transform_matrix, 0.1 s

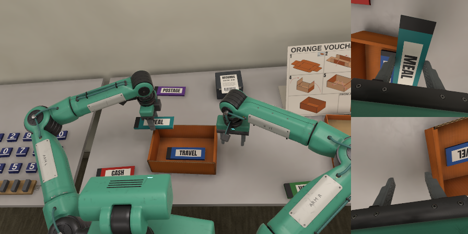R 525 -171 124, 0 0 -100, 0 100 0, 60. L 570 146 145, 0 0 -100, 99 12 0, 55. Base. Camera -134 -228 1070, 60 24 -76, 21 -97 -14
right matrix: -1.000 0.000 -0.004 0.525 0.000 1.000 0.003 -0.171 0.004 0.003 -1.000 0.124; gripper: 0.060
left matrix: -0.121 0.993 0.001 0.570 0.993 0.121 -0.002 0.146 -0.003 0.001 -1.000 0.145; gripper: 0.055
base: 0.000 0.000 0.000

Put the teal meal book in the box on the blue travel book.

left matrix: -0.112 0.994 -0.011 0.525 0.994 0.112 -0.006 0.098 -0.005 -0.012 -1.000 0.144; gripper: 0.049
